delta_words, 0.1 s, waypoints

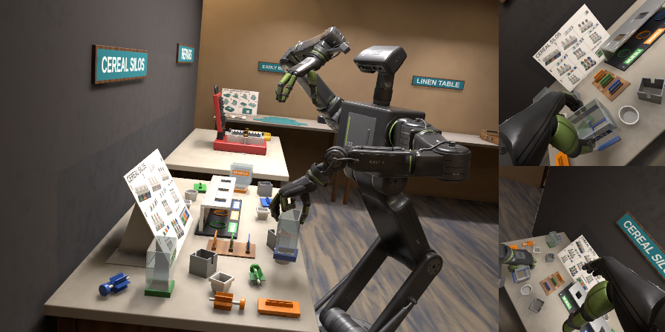R 168 99 1446, 0 100 0, -92 0 -40, 96, tips 15 -12 123, 21 106 124, 4 106 125, -13 107 122, -28 104 102. L 161 426 1247, 0 100 1, 98 0 -20, 53, tips 15 -12 124, 24 -80 125, 6 -80 125, -10 -43 56, -22 -42 51. Base. Camera 605, 2 22 97, 99 -10 0

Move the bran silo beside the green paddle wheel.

R away 1 tipaway 0 L right 6 down 27 near 38 ccw 7 close 14t501482497i499509499m500509498r500500500l501501501 B500500500
